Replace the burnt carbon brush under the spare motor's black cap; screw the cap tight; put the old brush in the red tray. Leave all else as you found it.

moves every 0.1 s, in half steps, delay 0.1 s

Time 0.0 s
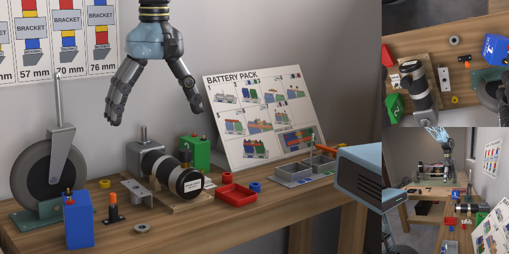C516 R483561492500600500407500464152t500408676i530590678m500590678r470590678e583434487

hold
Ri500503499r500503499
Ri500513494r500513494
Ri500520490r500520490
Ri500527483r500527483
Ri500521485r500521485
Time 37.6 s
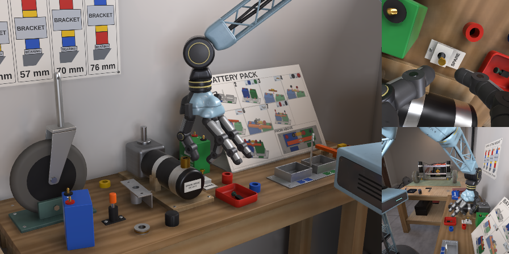C516 R509612559505600496582494444026t500473676i530621660m500523678r470624657e600477556

Ri500503497m500501500
hold
R500502500t500501500i500503497m500499500
R499516502i500503497m500499500
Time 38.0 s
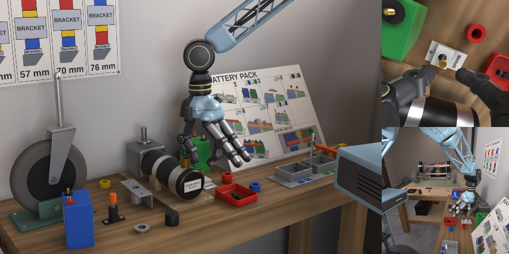C516 R509613559505600496582494444027t500473676i530619662m500524678r470625656e600477555

R498530506t500503500i500505495m500498500
R498534506t500506500m500495500
R501526503t500506500m500495500
R501514498t500506500m500495500
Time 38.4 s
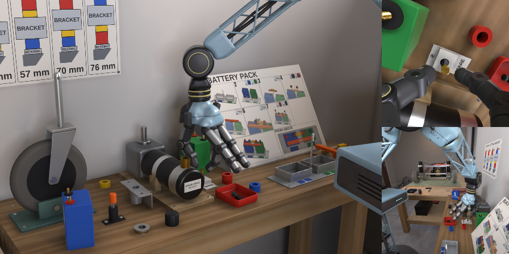C516 R509618560505600496582494444022t500476676i530619662m500522678r470625656e598480557

Rt500506500m500495500
R500500500t500506500m500495500
Rt500506500m500495500
Rt500502499m500497499
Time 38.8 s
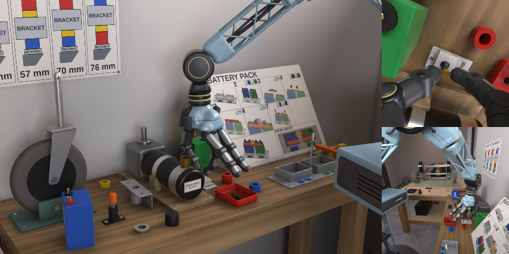C516 R509620560505600496582494444010t500483676i530619662m500516679r470625656e598481557

Rt500504498i500504497m500492497r500496504
R500496500t500505497i500499501m500489495r500493506
R500478500t500506497i500494504m500490496r500493506
R500456500t500507497i500491507m500490496r500492506
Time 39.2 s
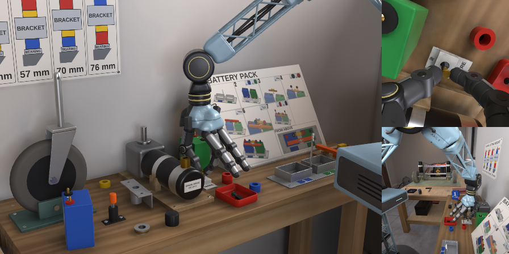C516 R509619560505600496582494444008t500484676i530620661m500515678r470622659e598481557

R500432500i500492506r500492506e522470487
R500414500i500492505r500492506
R501396498i500494504r500492505
R497390490i500495503r500492505
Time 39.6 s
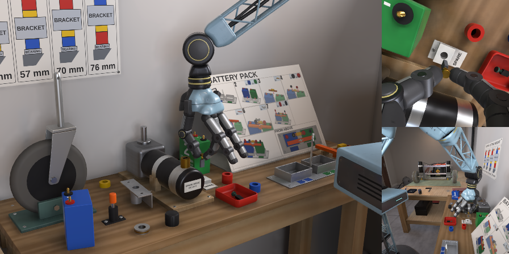C516 R509606560505600497582494443007t500484676i530610669m500515678r470612667e602474554

R486406464i500495503r500492505
R474430434499502497500r500492505
R464464406
R458490398i500497501
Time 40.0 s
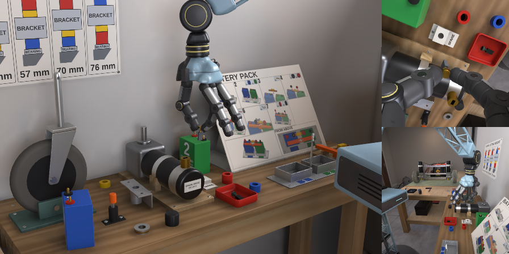C516 R506586552505600497582494443007t500484676i530603673m500515678r470603673e605463546

R462508406
R470514422i500497501
R483522455i500496502e477510499
R493526484
